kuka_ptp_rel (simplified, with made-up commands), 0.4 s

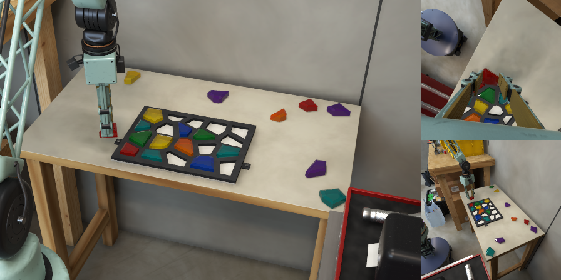R joints -5 36 120 0 23 72, 676 63 932, 1 0 -100, 92 39 1, 49. Torso joints 161. Camera -609 -572 1935, 77 20 -60, 27 -96 2

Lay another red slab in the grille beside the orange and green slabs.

PTP_REL {A1 4.49, A2 -0.07, A3 -0.89, A4 0.42, A5 0.91, A6 -35.69}
GRIP(35.3)
